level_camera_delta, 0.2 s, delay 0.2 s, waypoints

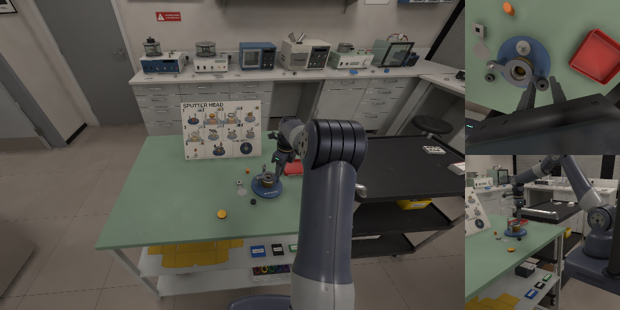R 211 578 574, 1 100 0, 65 0 76, 31. Base. Head 3 40. Camera 674, 0 65 76, 100 0 0

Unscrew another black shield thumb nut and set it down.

R500500500501606500500 B500500500
